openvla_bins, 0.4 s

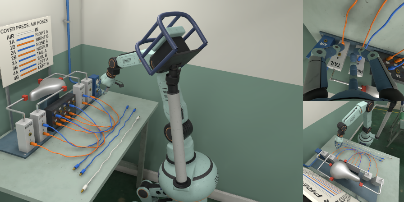R -313 -60 1803, -45 63 63, -59 32 -74, 18, tips 0 -34 146, 7 4 147, -8 4 147. Base. Camera 919, 10 -89 -44

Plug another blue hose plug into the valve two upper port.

159 130 144 121 179 148 31 128 128 128 128 128 128 128 128 128 128 128 128
